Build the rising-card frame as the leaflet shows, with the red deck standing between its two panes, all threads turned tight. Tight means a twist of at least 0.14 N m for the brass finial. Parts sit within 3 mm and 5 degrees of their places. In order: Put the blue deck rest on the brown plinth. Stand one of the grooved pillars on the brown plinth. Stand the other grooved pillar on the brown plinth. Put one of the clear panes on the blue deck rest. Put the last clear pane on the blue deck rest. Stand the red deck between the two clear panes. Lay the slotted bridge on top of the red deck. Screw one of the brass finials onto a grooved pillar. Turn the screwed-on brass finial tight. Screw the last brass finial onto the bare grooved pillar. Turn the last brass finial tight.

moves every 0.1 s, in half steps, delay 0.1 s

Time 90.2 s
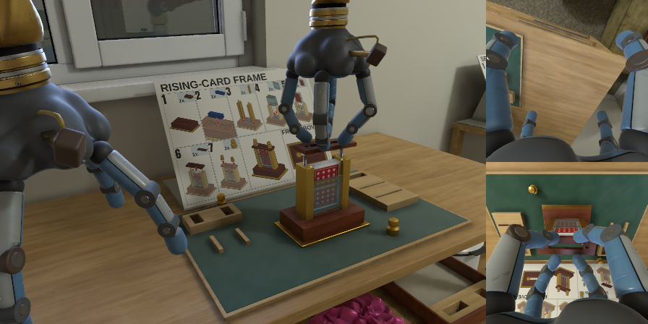C520 R533546404500600500406500533044t500468677i532497677m497532677r468503677e631444385 L451554335508600506496507400195t500610679i610500679m500390679r390500679e426498229

R496504496504500496500
R496508496505500494500
R498512496504500496500
R498514496
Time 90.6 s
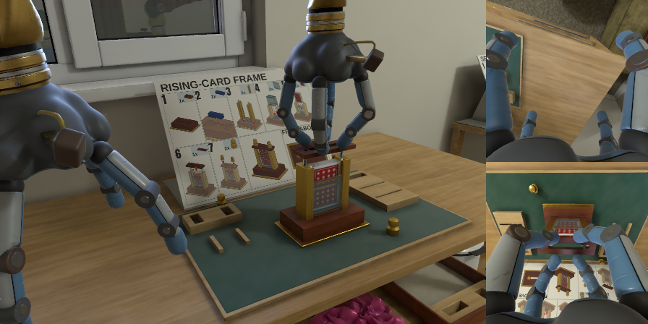C520 R532548404503600503406502533044t500468677i532497677m497532677r468503677e629445385 L451554335508600506496507400195t500610679i610500679m500390679r390500679e426498229

R500516496
R500516498
R500512498
R500506498
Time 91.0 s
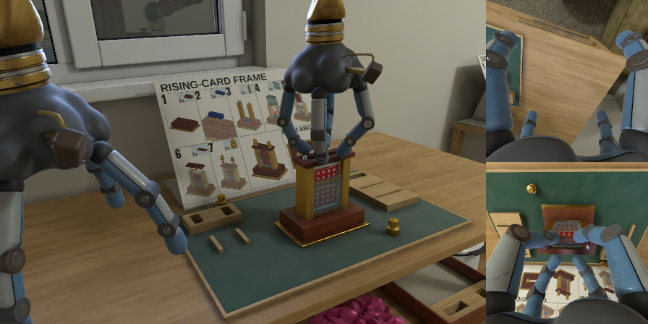C520 R532552404503600503406502533044t500468677i532497677m497532677r468503677e628447385 L451554335508600506496507400195t500610679i610500679m500390679r390500679e426498229

R500502498
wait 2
Rt500502499i495503498m503495498r504497498
Rt500497501i501503500m503501500r499497500
Rt500492501i508503501m503508501r493497501
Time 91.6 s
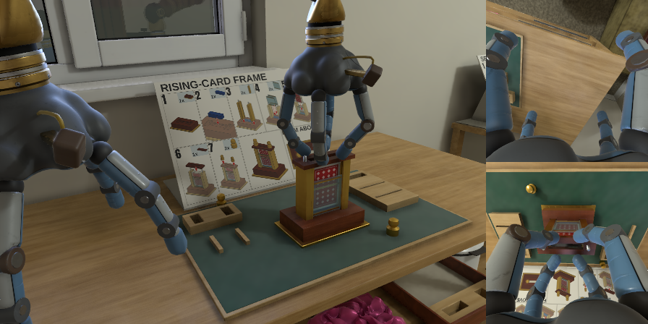C520 R532552404503600503406502533044t500468677i532497677m497532677r468503677e628447385 L451554335508600506496507400195t500610679i610500679m500390679r390500679e426498229

Rt500491502i510503502m503510502r490498502
Rt500493501i510502502m502509502r491499502
Ri505501501m500504501r496500501
R500492498i501501500
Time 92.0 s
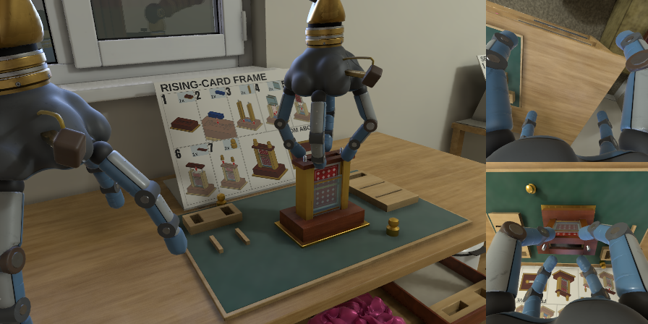C520 R532553404503600503406501533063t500459679i542500679m500541679r459500679e628448384 L451554335508600506496507400195t500610679i610500679m500390679r390500679e426498229

R500480498
R500462498e499476510
R498442498
R492438501500492500500
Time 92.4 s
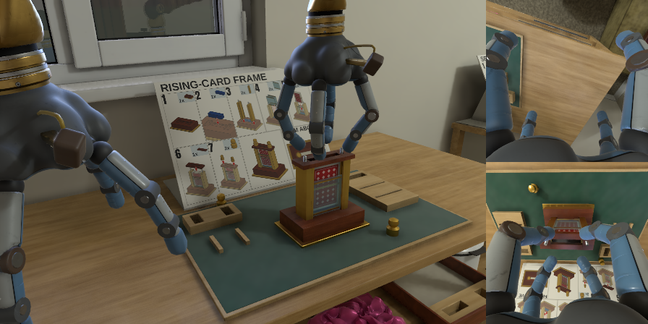C520 R532547404503600503406501533064t500458679i542500679m500541679r458500679e629445385 L451554335508600506496507400195t500610679i610500679m500390679r390500679e426498229

R479452508498480500500
R458484519498462498500
R434520531498440498500e414490526
R419544537496426500500e399502523
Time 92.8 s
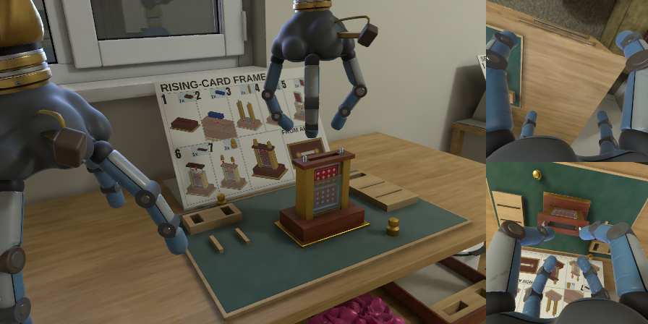C520 R526540407502600503401502511064t500458679i542500679m500541679r458500679e625439389 L452554335508600506496507400195t500610679i610500679m500390679r390500679e426498229

R415554539498424500500e391512516
R415558537498424500500e388514509
R417554539500424502500e387510505
R419552539500424504500e390516495
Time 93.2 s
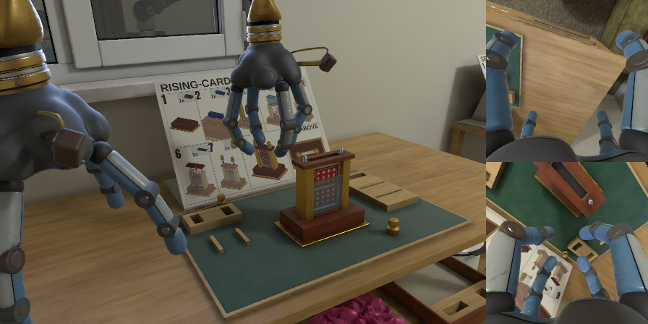C520 R507553416503600500411502454064t500458679i542500679m500541679r458500679e602440393 L451555335508600506496507400195t500610679i610500679m500390679r390500679e426498229

R423550537500428502500e395528484
R428550534502432502500e394536478
R434552531502438502500e401538468
R442550528502448504500e405538465
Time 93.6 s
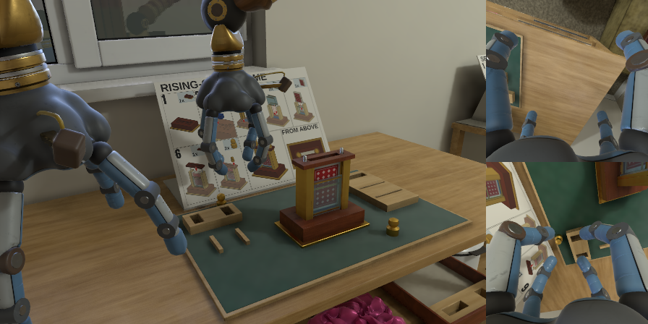C520 R490564424501600499447500415064t500458679i542500679m500541679r458500679e578445390 L451554335508600506496507400195t500610679i610500679m500390679r390500679e426498229

R464538516502466502500
R485524506504484502500
hold
R504502498
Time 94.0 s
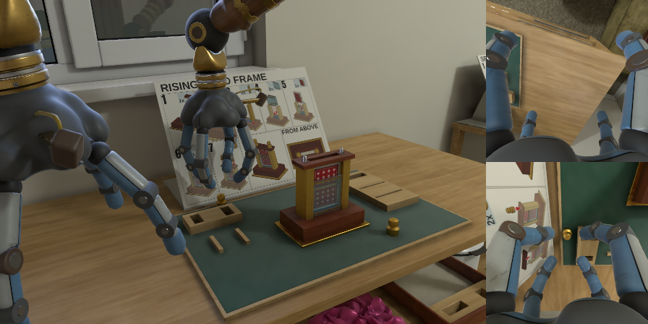C520 R483572428501600499467500405064t500458679i542500679m500541679r458500679e564451384 L451555335508599506496507400195t500610679i610500679m500390679r390500679e426498229

hold
hold
R500502498t500501500i499500500m500499500r502500500
R500504498t500507500i493500500m500493500r508500500
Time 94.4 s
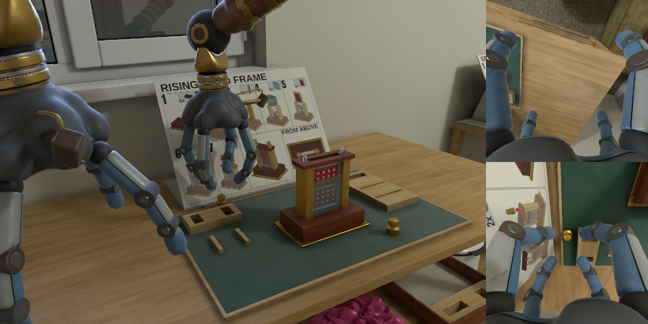C520 R483572428500600500467500406064t500458679i542500679m500541679r458500679e565451384 L451554335508599506496507400195t500610679i610500679m500390679r390500679e426498229

R500506496t500511500i488500500m500488500r512500500
R502510496t500511500i488500500m500488500r513500500
R502514498t500508500r504500500
R502514498t500503499i495500498m500495498r506500498
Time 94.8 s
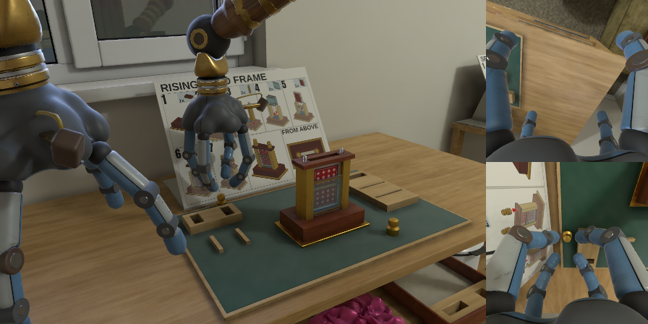C520 R483574427500600500467500406041t500470679i531500679m500530679r471500679e564452383 L451554335508599506496507400195t500610679i610500679m500390679r390500679e426498229

R502516498t500501500i498500500m500498500r503500500
R502522498m500499500r501500500
R502526496t500503499i496500498m500495498r504500498
R502526496t500501500i499500500m500498500r502500500
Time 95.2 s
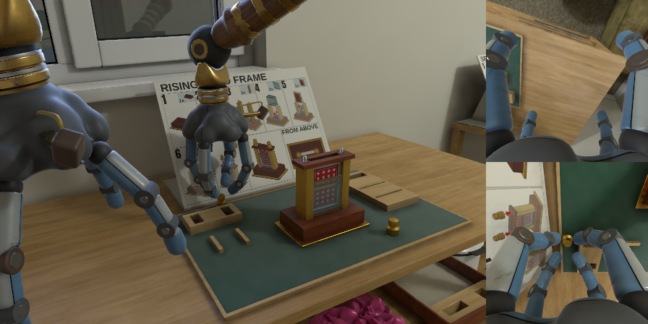C520 R483579428500600500467500406036t500472679i528500679m500527679r473500679e561455381 L451554335508599506496507400195t500610679i610500679m500390679r390500679e426498229

R502518498i499500500m500499500r501500500
R502510498t500502499i496500499m500497499r504500498
R500502498t500501501i499500501m500500501r500500501
Rt500501500i500499500m500499500r501500500
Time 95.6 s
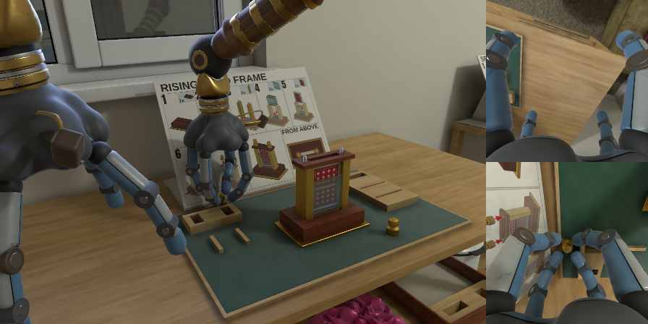C520 R483583428500600500467500406030t500474678i524500678m500524677r477500677e559458379 L451554335508599506496507400195t500610679i610500679m500390679r390500679e426498229

Rt500503499i496500498m500495498r505500498
Rt500501500i499500500m501500500r501500500
Rt500503499i496500499m500497499r503500499
Rt500505498i493500497m500494497r506500497
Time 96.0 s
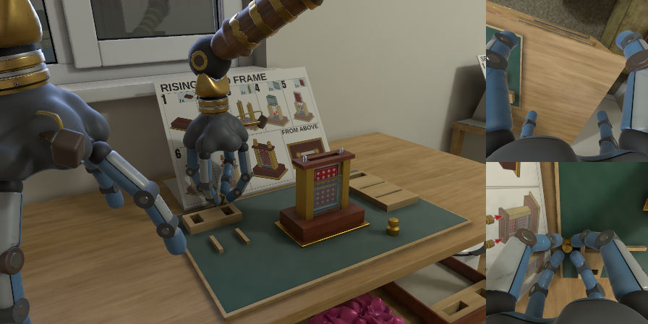C520 R483583427500600500467500406027t500476678i523500677m500522677r479500677e559459378 L451554335508599506496507400195t500610679i610500679m500390679r390500679e426498229

R504496498t500499501i502500502m500503502r497500502
hold
Ri505500503r494500503
R502498496500498500500
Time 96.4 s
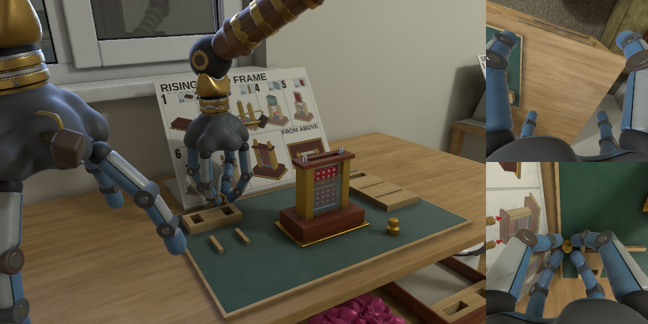C520 R483583428500600500467500406029t500475679i524500679m500524679r476500679e559458379 L451554335508599506496507400195t500610679i610500679m500390679r390500679e426498229

Ri501500500
hold
Rt500505500i494500500m500494500r506500500
Ri494500500
Rt500505500i494500500m500494500r506500500
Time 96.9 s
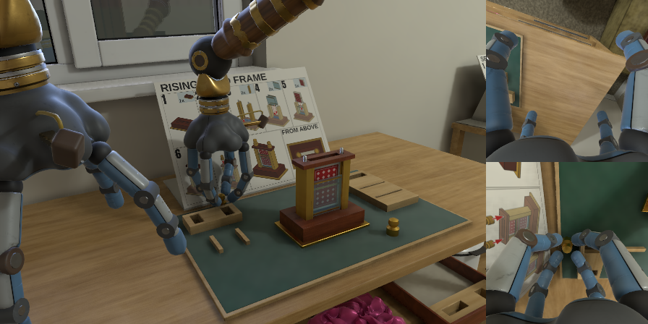C520 R483583427500600500468500405028t500476679i523500679m500524679r476500679e559458379 L451554335508599506496507400195t500610679i610500679m500390679r390500679e426498229

Rt500505500i494500499m500494499r506500499
Rt500505500i494500500m500494500r506500500
Rt500505499i499500499m500498499r501500499
Rt500503498i495500497m500495497r505500497
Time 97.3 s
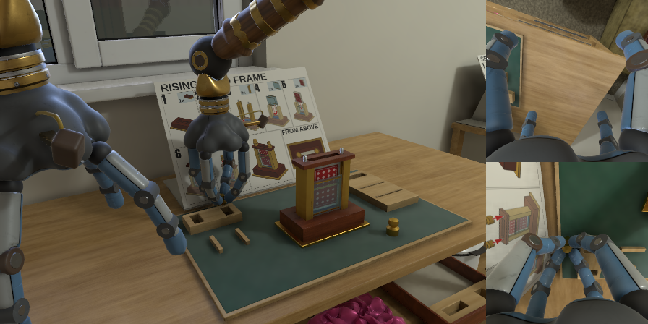C520 R483583427500600500468500405016t500482680i518500680m500518680r482500680e559458379 L451554335508599506496507400195t500610679i610500679m500390679r390500679e426498229

Rt500505496i490500494m500490494r510500494
Rt500508495i486500492m500486492r514500492
R502496498i487500493r513500493
R502490498t500507496
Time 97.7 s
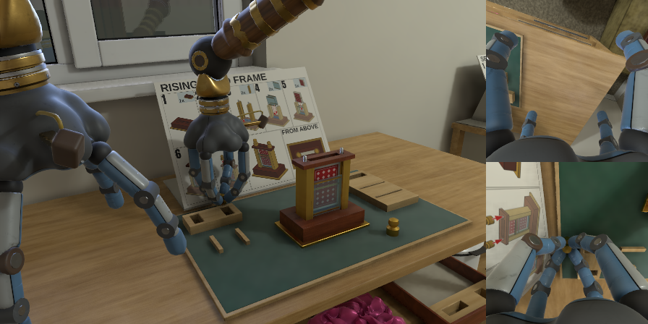C520 R483583427500600500468500405014t500483678i517500679m500517679r483500679e559459379 L451555335508599506496507400195t500610679i610500679m500390679r390500679e426498229

R502480498
R502464498
R504446498e516466522
R509432495500496500500e525454531
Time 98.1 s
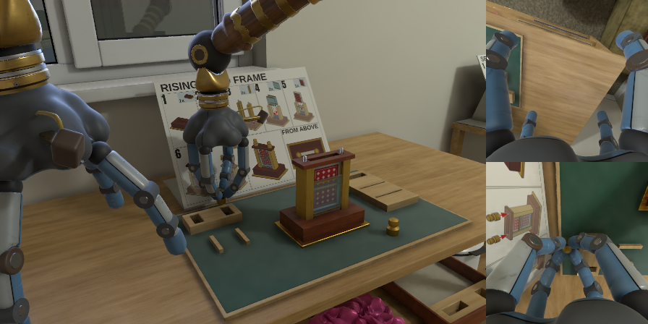C520 R483579427500600500468500405014t500483678i516500679m500517679r483500679e561456381 L451554335508599506496507400195t500610679i610500679m500390679r390500679e426498229

R517428488500486500500
R533432476498466500500
R555436462498442500500
R572438452498428498500e589454528
